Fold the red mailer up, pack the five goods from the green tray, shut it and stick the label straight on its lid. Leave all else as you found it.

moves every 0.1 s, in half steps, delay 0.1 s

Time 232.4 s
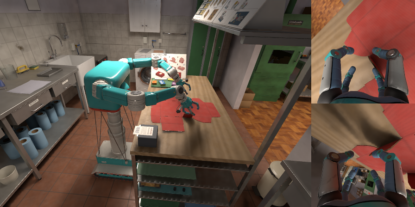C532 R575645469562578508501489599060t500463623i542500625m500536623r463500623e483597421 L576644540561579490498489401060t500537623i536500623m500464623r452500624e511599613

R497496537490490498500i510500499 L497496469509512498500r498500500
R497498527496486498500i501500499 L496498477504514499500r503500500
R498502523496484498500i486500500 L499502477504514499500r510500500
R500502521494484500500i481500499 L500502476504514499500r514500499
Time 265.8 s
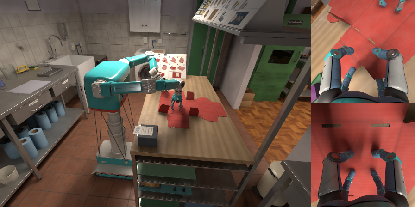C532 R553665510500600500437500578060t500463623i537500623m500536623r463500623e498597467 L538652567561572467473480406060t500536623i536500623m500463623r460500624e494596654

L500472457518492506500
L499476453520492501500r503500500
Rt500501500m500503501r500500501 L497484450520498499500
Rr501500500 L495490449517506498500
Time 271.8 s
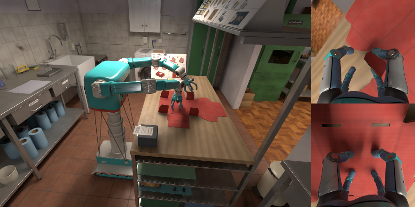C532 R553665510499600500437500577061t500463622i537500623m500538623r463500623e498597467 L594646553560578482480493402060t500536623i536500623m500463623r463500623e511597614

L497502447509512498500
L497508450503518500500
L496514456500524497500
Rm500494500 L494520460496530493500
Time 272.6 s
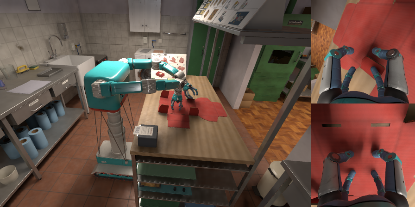C532 R553665510500600500437500577061t500463623i537500623m500538623r463500623e498597467 L591651534558574466450500414060t500536623i536500623m500463623r464500623e512603606

L498526489497520497500
Rm500493499 L499522493499510498500
L502522496500506500500
L503514497500502500500
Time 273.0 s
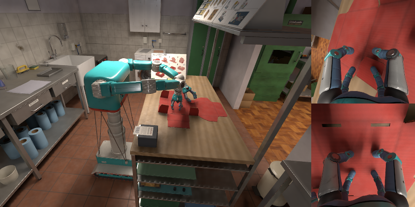C532 R553665510500600500437500577061t500463623i537500623m500537623r463500623e498597467 L590656531555571455437500423060t500536623i536500623m500463623r464500623e512608608

R499526498i500500503 L505486506503488503500r496500500
Rm500503501 L507456515504476507500r494500501
Rm500505501 L509450519502474506500
L507470520504478505500r496500500
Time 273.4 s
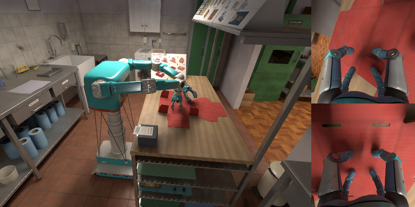C532 R553665510500600499437500577055t500463623i537500623m500532623r463500623e498596467 L590653533556573460443499418060t500536623i536500623m500463623r464500623e512605607

Rm500505501 L507480518502480506500r498500500
Rm500505501 L507480518502482506500
Rt500500499m500505501 L506482519502482506500r501500500
Rm500506500 L507482520502482506500r502500500
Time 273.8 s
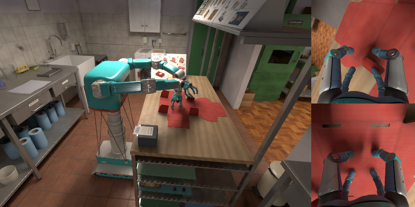C532 R553665510500600499437500578057t500463623i536500623m500534623r463500623e498597467 L591647537558576470456499410060t500536623i536500623m500463623r461500623e512600606

Rr501500501 L507488523504484505500
Ri501500503m500506501 L507494526504488505500
Rt500500501 L506496529501488504500
Rm500500501 L506496529501488504500
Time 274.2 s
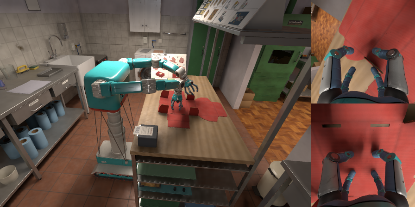C532 R553665510500600499437500578062t500463622i536500623m500538623r463500623e498597467 L592645543559578479467500406060t500536623i536500623m500463623r463500623e512597606

R499528498502500499500i502500502 L506494529501488504500
Rm500499500 L506496529501488504500
L507508542500488503500
L506516556
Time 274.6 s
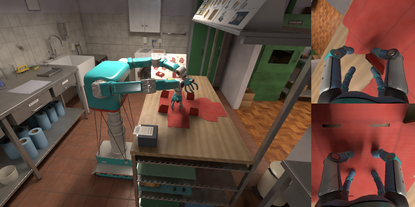C532 R553665510500600500437500578062t500463623i536500623m500539623r463500623e498597467 L593644549558580485476500403060t500536623i536500623m500463623r463500623e512596608

Rm500498500 L494512561503510503500
L480500557504526505500
L473496555502532506500
Rm500497500 L472498556502534506500
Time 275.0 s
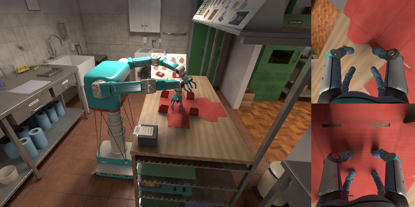C532 R553665510500600500437500578062t500463623i537500623m500538623r463500623e498597467 L592646562555581483470500405060t500536623i536500623m500463623r463500623e510596621

L469502553501536504500
Rt500500499 L468504552503534503500
L464510550504534505500
Rm500496500 L460514548502534506500
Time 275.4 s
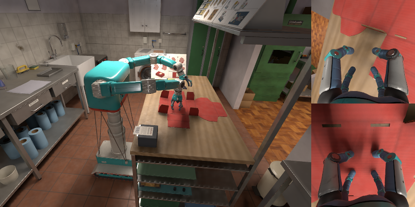C532 R553665510500600500437500578061t500463623i537500623m500538623r463500623e498597467 L583646575546583470443501418060t500536623i536500623m500463623r463500623e503597640

Ri502500502r500500499 L458518547502534506500
Rt500500501 L458524544502534506500
L460532540504532505500e476508539
R499526498m500496499r500500501 L463540537504528505500
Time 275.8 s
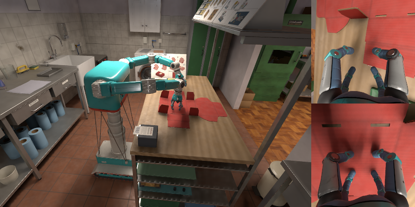C532 R553665510500600500437500578061t500463623i537500623m500538623r464500623e498597467 L575650584535585461426500433060t500536623i536500623m500463623r463500623e499600648

Rm500495500r500500501 L477546522503516503500
L492550507
Rm500499500 L500532497
L503510497498500501500
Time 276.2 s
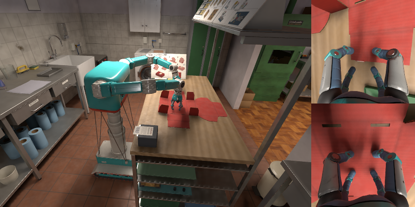C532 R553665510500600499437500578058t500463623i537500623m500535623r463500623e498597467 L569660589529586459418500443060t500536623i536500623m500463623r463500623e496603653

hold
Lr499500501
Rm500501500 L500502497
Rm500501501 L500502487499500498500
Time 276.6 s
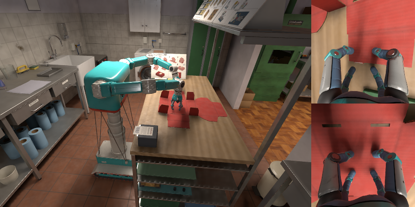C532 R553665510500600499437500578058t500463623i537500623m500535623r463500623e498597467 L569661589528586458418499443060t500536623i536500623m500463623r464500623e496604653

L499502477496500495500r498500501
Rm500502501 L498494483487500491500r497500501
Rr499500501 L496484493478500487500
L496482493482502489500r499500501
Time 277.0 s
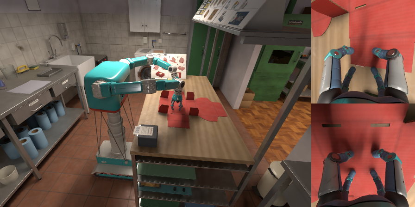C532 R553665510500600500437500578058t500463623i537500623m500535623r464500623e498597467 L568660586533582453418500443060t500536623i536500623m500463623r462500623e495604654

Rt500500499m500503501 L498482491490502495500
L498484489493500498500r503500500
L498486489r505500499
Ri502500503m500504501 L498490489r507500499
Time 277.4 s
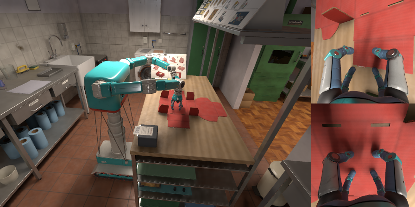C532 R553665510500600500437500577058t500463623i537500623m500535623r464500623e498597467 L568656586536577448418501443060t500536623i536500623m500463623r458500624e492605657

Rt500500501 L498494489496500501500r508500499
Rr498500500 Lr509500499
Lr510500498
Rm500505500 L498496489r511500498
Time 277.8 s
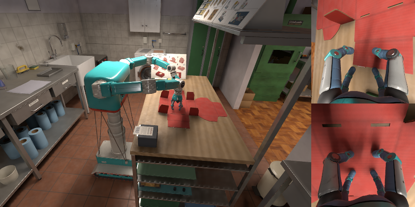C532 R553665510500600500437500577058t500463623i537500623m500535623r464500623e498597467 L568655586536577447417500444060t500536623i536500623m500463623r458500624e492604657

L498486483r512500498
Rm500505501 L499474474
L497470469r512500499
Rm500503501 L497472466
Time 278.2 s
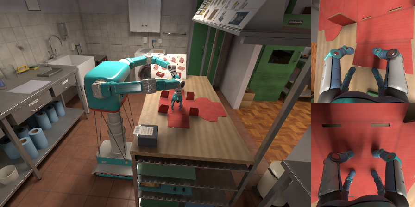C532 R553665510499600499437500578060t500463623i537500623m500538623r463500623e498597467 L568652585536577448417501444060t500536623i536500623m500463623r460500623e492603657

Rr498500501 L497474463r513500499
L499474459
Rt500500499i502500502 L498478454
Rm500502501 L500482455r509500500
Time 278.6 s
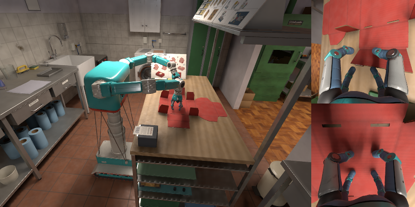C532 R553665510500600499437500578061t500463623i537500623m500538623r463500623e498597467 L567645579536577448417500444060t500536623i536500623m500463623r467500621e493600655

L500482460r504500501
L500478463r500500501
Rt500500501 L500468466r498500501
Ri503500502 L500458466r496500501
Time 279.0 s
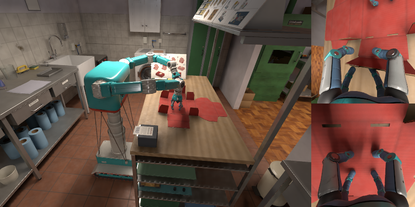C532 R553665510500600500437500578061t500463622i537500623m500538623r463500623e498597467 L566641571536577447417499444060t500536623i536500623m500463623r471500622e496599652

L499454459r496500501
Rm500501501 L498454452r496500501e515472471
L496460443r497500500
L495468433r498500500
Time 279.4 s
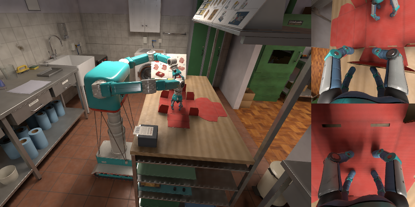C532 R553665510500600500437500578061t500463623i537500623m500538623r463500623e498597467 L565631562536576447417500444060t500536623i536500623m500463623r465500624e499594646

L495478430
L498486433
L497494439r500500499
Rt500500499m500500501 L497498457
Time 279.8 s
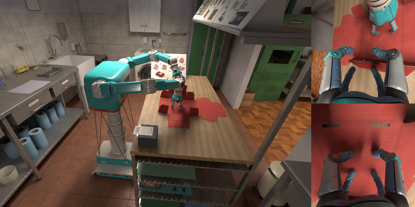C532 R553665510500600500437500578061t500463623i537500623m500538623r463500623e498597467 L564627547536577447417499444060t500536623i536500623m500463623r463500624e504590636

L503496513
L511494567
Rm500499500 L512500593
L510508592
